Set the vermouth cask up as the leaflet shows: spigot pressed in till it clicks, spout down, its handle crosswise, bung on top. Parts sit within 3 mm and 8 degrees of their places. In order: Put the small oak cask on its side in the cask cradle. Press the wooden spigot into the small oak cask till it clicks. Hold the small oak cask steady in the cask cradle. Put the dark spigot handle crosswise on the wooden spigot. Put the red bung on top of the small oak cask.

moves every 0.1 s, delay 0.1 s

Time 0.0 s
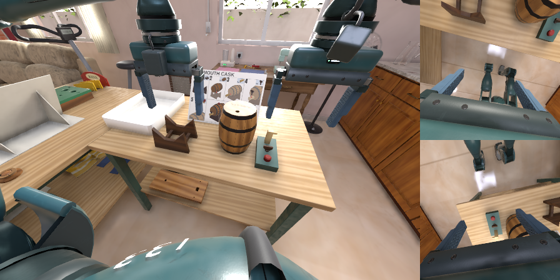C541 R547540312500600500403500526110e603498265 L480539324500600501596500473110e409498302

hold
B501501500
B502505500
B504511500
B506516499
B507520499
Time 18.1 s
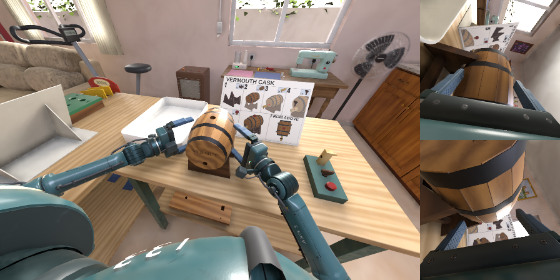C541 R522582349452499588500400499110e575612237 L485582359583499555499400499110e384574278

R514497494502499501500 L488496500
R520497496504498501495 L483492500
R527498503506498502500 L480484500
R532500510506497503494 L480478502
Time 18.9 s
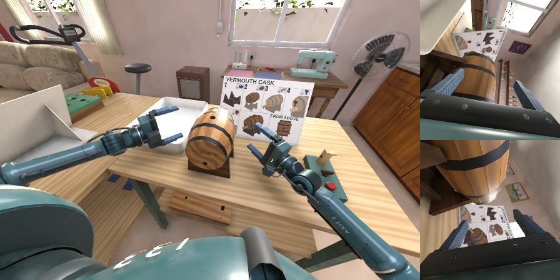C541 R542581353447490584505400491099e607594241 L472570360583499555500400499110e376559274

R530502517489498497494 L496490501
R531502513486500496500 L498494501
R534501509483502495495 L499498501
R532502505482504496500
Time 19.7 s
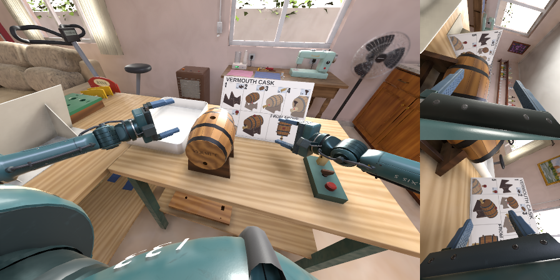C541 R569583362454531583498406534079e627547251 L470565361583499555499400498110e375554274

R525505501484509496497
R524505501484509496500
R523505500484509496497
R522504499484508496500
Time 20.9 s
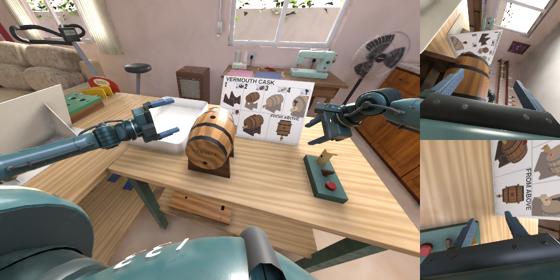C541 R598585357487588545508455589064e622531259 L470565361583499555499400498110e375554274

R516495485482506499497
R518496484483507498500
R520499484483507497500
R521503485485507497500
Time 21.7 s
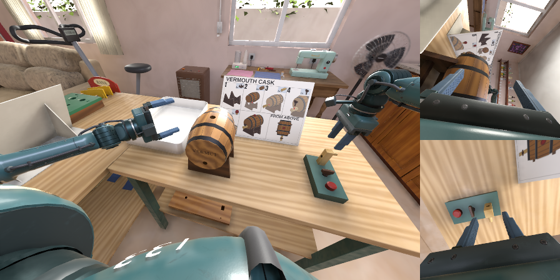C541 R614585345499600503525498597053e615528268 L470565361583499555499400498110e375554274

R502506499
hold
hold
hold
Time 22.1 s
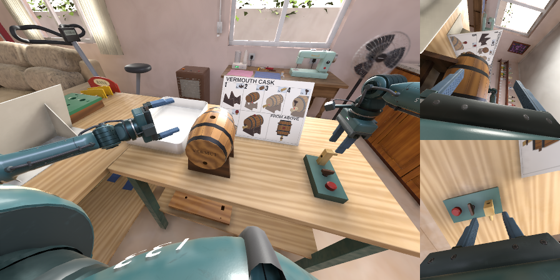C541 R615588344500600500527500596053e615529269 L470565361583499555499400498110e375554274

R499503500
R498507500500500500497
R498514500e500503501
R498520501500500501494e499505502
R498523500
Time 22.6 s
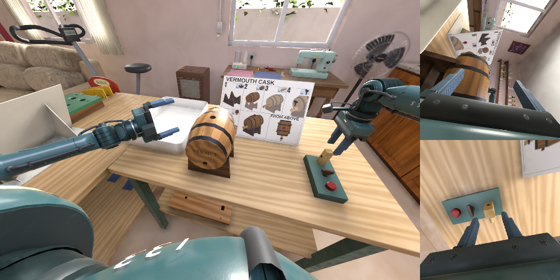C541 R615592344500600500527500596050e615530269 L470565361583499555499400498110e375554274

R499524500
R499519500
R500515500
R500510500
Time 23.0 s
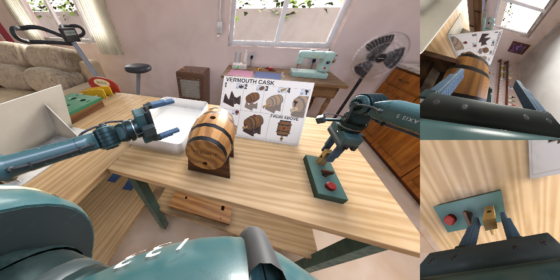C541 R614601344499600500527500596046e615534270 L469565361583499555499400498110e375554274

R500505500500500500497
R500501500
R500500500500500500460
R500500500500500500460
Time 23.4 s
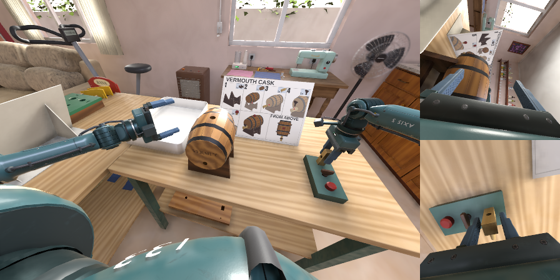C541 R614604344499600500527500596043e615536270 L470565361583499555499400498110e375554274

R500500500500500500466
hold
hold
hold
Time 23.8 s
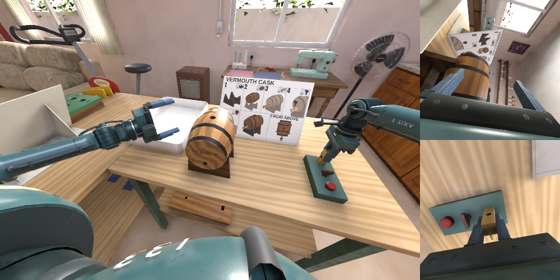C541 R614604344499600500527500596023e615536270 L470565361583499555499400498110e375554274

R499497500
R500494500
R500488500
R500482500
R500477500
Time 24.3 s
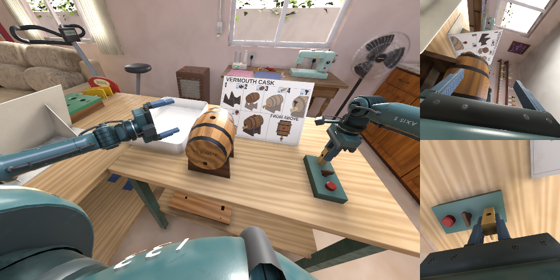C541 R614602344499600500527500596023e615534270 L469565361583499555499400498110e375554274

R500473500
R500473500
R501476500
R501484500
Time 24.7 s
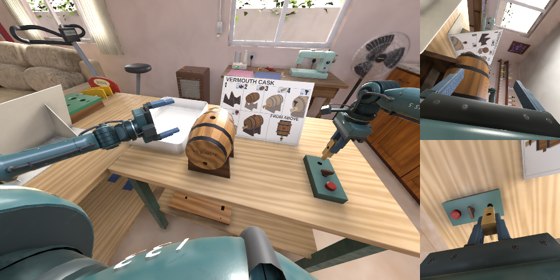C541 R614590344499600500527500596023e615529269 L470565361583499555499400498110e375554274

R500491500
hold
R500499500
hold
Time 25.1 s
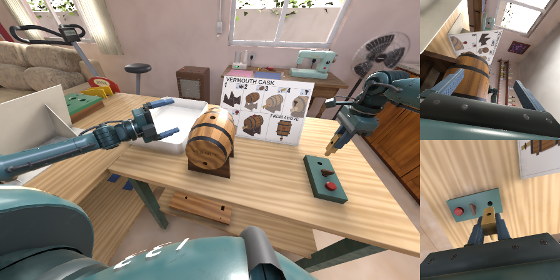C541 R614586344499600500527500596023e615528269 L470565361583499555499400498110e375554274

hold
B499501500
B492505500
B480512500
B467520499
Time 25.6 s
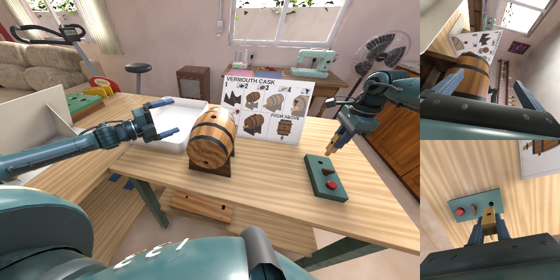C541 R614586344499600500527501596023e615527269 L469565360583499555500400499110e375554274

B458526499
B455527499
B458525499
B466520499
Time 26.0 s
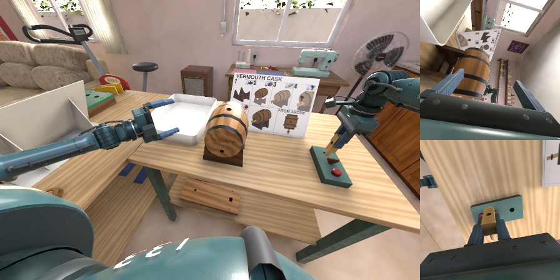C541 R614585344499600500527500596023e617528271 L470565361583499555499400498110e377554276

B478513500
B492505500
hold
hold
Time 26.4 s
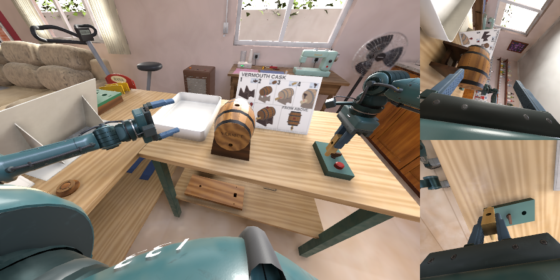C541 R614585344499600500527500596023e615528269 L470565361583499555499400498110e375554274

hold
hold
hold
hold
hold
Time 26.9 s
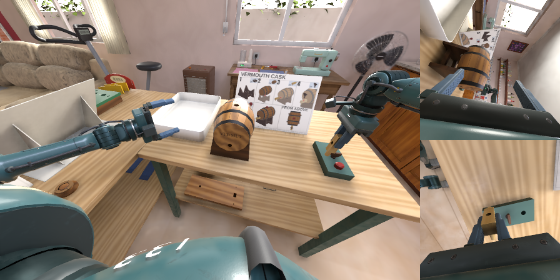C541 R614586344499600500527500596023e615528269 L469565361583499555499400498110e375554274

R499501500501500502500 L504499500500499502500
R497504499503501504500 L508499500500497504500
R495507499506501507500 L514498498501495508500
R491509499508502510500 L519497496502494511500
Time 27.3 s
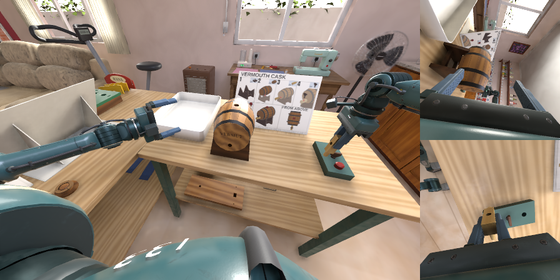C541 R613587344495600503528498596023e616528267 L472565361582502558504400498110e375554275

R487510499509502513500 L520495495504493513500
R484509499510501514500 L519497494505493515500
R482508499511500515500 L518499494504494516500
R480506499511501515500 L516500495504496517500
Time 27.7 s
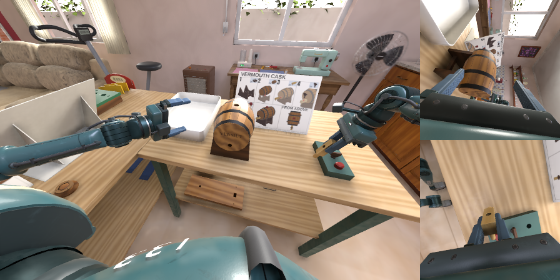C541 R607591343476596518531490595023e622533260 L481563358573515566525403494110e377553280

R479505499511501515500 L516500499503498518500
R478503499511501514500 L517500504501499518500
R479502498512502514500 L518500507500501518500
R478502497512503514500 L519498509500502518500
